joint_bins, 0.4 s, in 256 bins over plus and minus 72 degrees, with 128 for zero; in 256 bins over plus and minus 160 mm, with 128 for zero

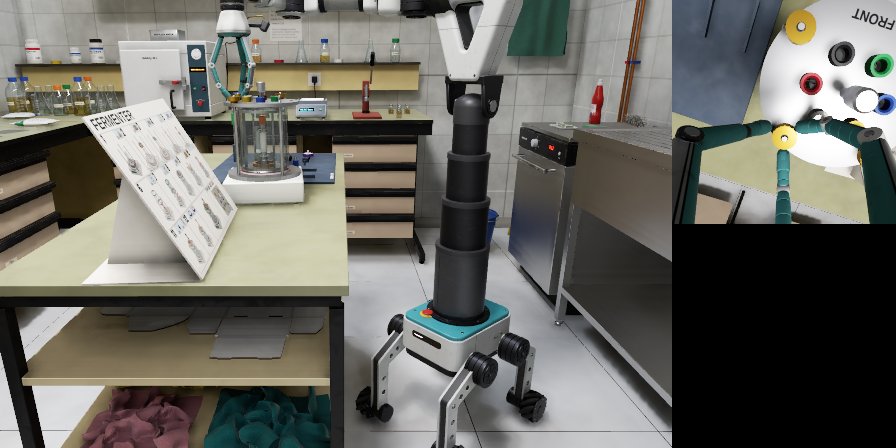R joints 91 59 -86 84 -91 94 164, 558 -340 1081, 0 0 -100, 76 65 0, 31, tips 0 -23 199, 19 11 199, -19 10 199. Torso joints 456. Base. Camera 1223 870 1157, -61 -74 -30, -77 64 0

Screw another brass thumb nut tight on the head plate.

128 128 128 128 128 128 88 49 128 128 128 128 129 128 128 128 128 128 128 128 128
